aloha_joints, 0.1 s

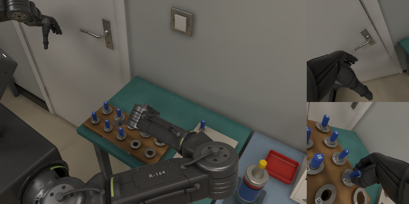R joints 96 43 -112 124 43 -56 71, 476 -76 56, 5 -2 -100, 88 47 4, 11, tips 13 27 104, 20 52 105, 6 49 105, -8 35 47, -18 35 43. L joints 157 72 -138 121 80 -81 66, 461 350 266, -1 -1 -100, -92 -40 1, 81, tips 13 10 103, 18 -89 104, 3 -90 105, -11 -90 102, -24 -88 86. Torso joints 696. Base. Camera -6 -483 846, 55 43 -72, 61 -79 0
[2.743, 1.264, -2.408, 2.114, 1.397, -1.412, 1.155, 1.00, 0.013, 0.010, 0.103, 0.018, -0.089, 0.104, 0.003, -0.090, 0.105, -0.011, -0.090, 0.102, -0.024, -0.088, 0.086, 1.667, 0.749, -1.949, 2.162, 0.757, -0.973, 1.235, 0.13, 0.013, 0.027, 0.104, 0.020, 0.052, 0.105, 0.006, 0.049, 0.105, -0.008, 0.035, 0.047, -0.018, 0.035, 0.043, 0.696, 0.000, 0.000, 0.000]

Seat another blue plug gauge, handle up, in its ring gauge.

[2.744, 1.264, -2.408, 2.115, 1.397, -1.413, 1.156, 1.00, 0.013, 0.010, 0.103, 0.018, -0.089, 0.104, 0.003, -0.090, 0.105, -0.011, -0.090, 0.102, -0.024, -0.088, 0.086, 1.754, 0.797, -1.938, 2.171, 0.916, -0.908, 1.066, 0.23, 0.013, 0.022, 0.104, 0.020, 0.057, 0.105, 0.006, 0.056, 0.105, -0.008, 0.035, 0.048, -0.018, 0.035, 0.044, 0.696, 0.000, 0.000, 0.000]
